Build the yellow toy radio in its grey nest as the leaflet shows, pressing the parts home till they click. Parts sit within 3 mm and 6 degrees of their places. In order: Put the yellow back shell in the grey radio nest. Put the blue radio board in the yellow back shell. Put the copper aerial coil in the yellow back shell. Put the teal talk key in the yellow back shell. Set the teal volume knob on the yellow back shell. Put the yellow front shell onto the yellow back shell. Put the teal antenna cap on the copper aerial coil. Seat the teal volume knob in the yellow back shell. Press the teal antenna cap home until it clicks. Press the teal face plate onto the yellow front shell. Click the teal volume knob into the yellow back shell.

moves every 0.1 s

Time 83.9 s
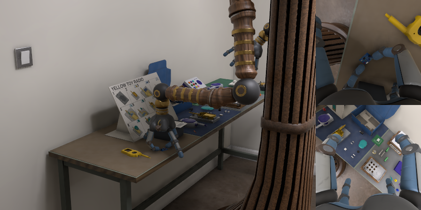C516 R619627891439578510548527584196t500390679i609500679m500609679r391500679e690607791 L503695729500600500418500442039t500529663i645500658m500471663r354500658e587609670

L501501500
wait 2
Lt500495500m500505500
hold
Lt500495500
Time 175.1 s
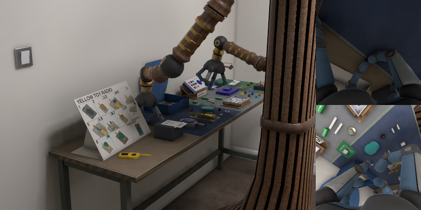C516 R576660890480598505452495412014t500500679i535500632m500534632r466500632e667615818 L479693819494600493558509581005t500511664i646500657m500486665r358500661e515594729

Lt500496495i495500504m500509492r499500499
Lt500492493i493500506m500514488r503500502
Lt500491492i492500506m500515488r507500505
Lt500490492i492500506r507500505
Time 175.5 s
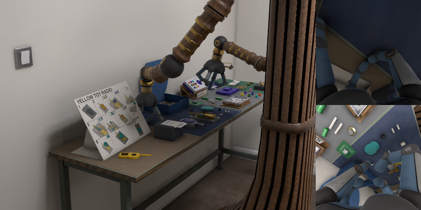C516 R576660890480598505452495412014t500500679i535500632m500534632r466500632e667615818 L479693819494600493558509581006t500512664i640500663m500487663r365500667e515594729

Li492500506r504500503
Li492500505
Li492500505r500500499
Li492500505
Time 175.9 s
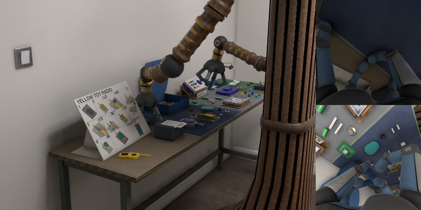C516 R576660890480598505452495412014t500500679i535500632m500534632r466500632e667615818 L479693819495600493557509581006t500512664i630500669m500487663r370500671e515594729

L500497499i492500505
L500494499i491500505r499500499
L501491499i491500504
L501487499i493500503
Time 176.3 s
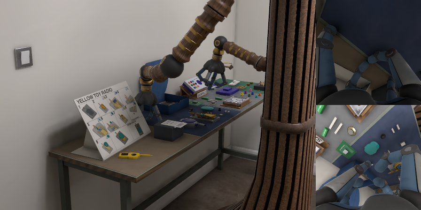C516 R576660890480598505452495412014t500500679i535500632m500534632r466500632e667615818 L479691819495600493558509581006t500512664i620500675m500487663r376500674e515594728

L500486499
L500487499
L501490499
hold
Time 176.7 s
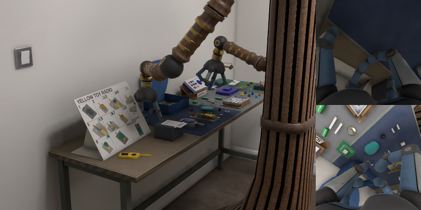C516 R576660889480598505452495412014t500500679i535500632m500534632r466500632e667615818 L479686819494600493558509581006t500512664i616500677m500487663r376500674e514594727

hold
hold
hold
Rt500507493m500492503
Rt500517487
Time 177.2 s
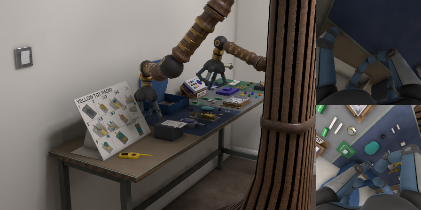C516 R576660890480598505452495412005t500506675i535500632m500530634r466500632e667615818 L479685819494600493558509581006t500512664i616500677m500487663r376500674e514594727

Rt500518484m500507508
Rt500517481m500511509
Rt500512483m500511509
Rt500509482m500512508
